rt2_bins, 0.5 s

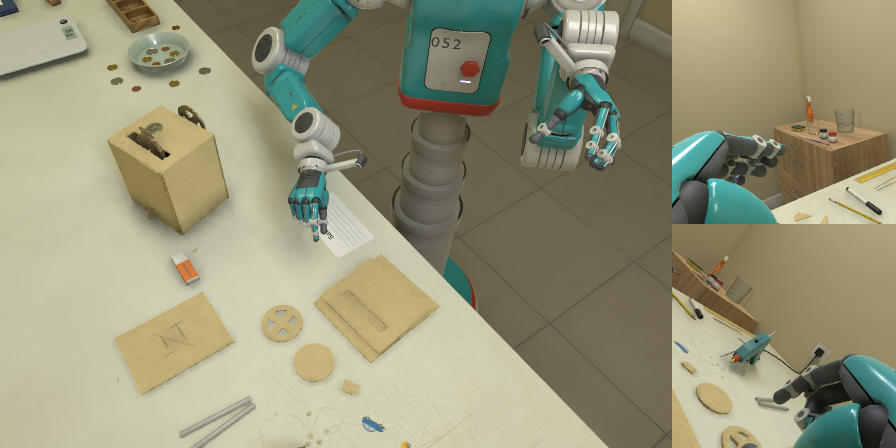R 375 -167 97, 58 24 -78, 81 -12 57, 18, tips 10 11 82, 10 50 83, 4 29 49, -6 26 43, -14 26 39. L 395 109 332, 70 -47 -53, -70 -60 -38, 63, tips 10 8 81, 14 -69 82, 3 -70 83, -8 -70 80, -19 -69 68. Camera 876 -46 738, -63 -12 -77, -18 98 0

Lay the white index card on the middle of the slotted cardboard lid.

0 101 107 91 82 98 166 181 128 128 128 128 128 128 128 128 128 128 128 128 128 128 128 128 128 128 128 128 128 0 128 128 128 128 128 128 128 128 128 128 128 128 128 128 128
